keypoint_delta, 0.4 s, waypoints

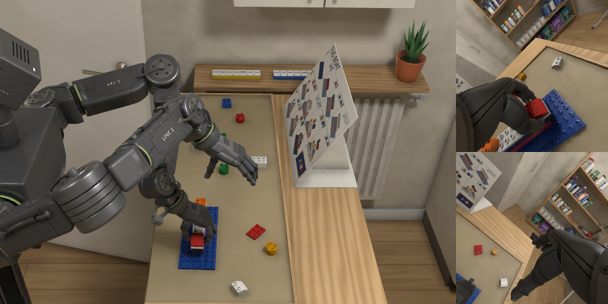R 16 842 942, 0 100 0, 100 0 -1, 81, tips 13 -10 103, 18 89 104, 3 90 105, -11 90 102, -24 88 86. L -62 1102 987, 0 100 0, -100 0 3, 30, tips 12 -16 104, 19 -59 105, 4 -59 105, -9 -36 47, -18 -35 43. Base. Camera 1172, 1 64 77, 100 -1 0

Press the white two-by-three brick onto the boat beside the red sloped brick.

R499499500500501499500500500 L504472510481499500520499500t500508500i500488500m501489500r500502505l500502504 B500500500
